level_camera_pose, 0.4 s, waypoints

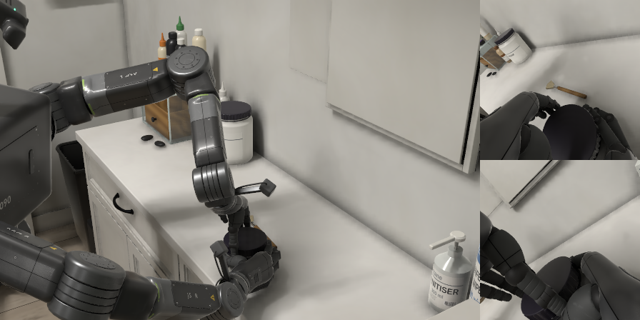R 5 760 1120, -25 23 94, 96 -6 27, 95, tips 15 -9 123, 21 102 125, 4 100 126, -13 100 122, -28 104 102. L -4 727 1118, 11 99 -2, -14 0 -99, 93, tips 8 5 123, 22 -103 125, 4 -104 125, -13 -103 122, -28 -102 104. Camera 811, 0 43 90, 100 1 0
R501690530475523594596494527095t500500500i500500500m500500500r500500500l500500500 L499682529511599498486500401093t500500500i500500500m500500500r500500500l500500500

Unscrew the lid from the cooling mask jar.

R501690531477524594596493526079t496546498i499466502m502476498r502490501 L500681529512599499488500401096t509503500i499498500m500498500r500497500l500498499
